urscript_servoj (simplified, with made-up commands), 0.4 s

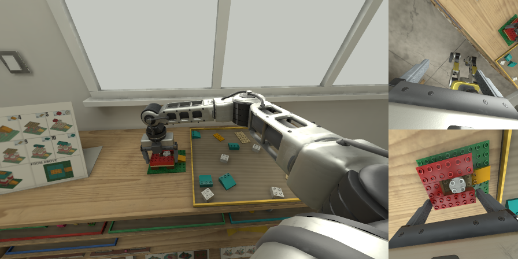R joints 84 31 -93 85 -94 83 -97, 495 -137 49, -1 1 -100, -48 -87 0, 106. L joints -12 141 44 101 144 -97 41, 338 221 398, 0 0 -100, 0 -100 0, 110. Torso joints 388. Base. Head -33 35. Camera 114 -48 459, 69 -45 -57, -54 -84 0
right: servoj([1.4665, 0.5417, -1.6265, 1.4805, -1.6370, 1.4535, -1.6911])
right: rq_move(10)
left: servoj([-0.2155, 2.4648, 0.7703, 1.7589, 2.5059, -1.6957, 0.7146])
left: rq_move(0)
set_torso([0.388])
set_base([0.000, 0.000, 0.0000])
set_head([-0.5760, 0.6103])

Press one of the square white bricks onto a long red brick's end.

right: servoj([1.4782, 0.5438, -1.6213, 1.4867, -1.6297, 1.4658, -1.6885])
right: rq_move(8)
left: servoj([-0.2154, 2.4635, 0.7700, 1.7609, 2.5053, -1.6946, 0.7152])
set_base([0.000, 0.000, 0.0001])
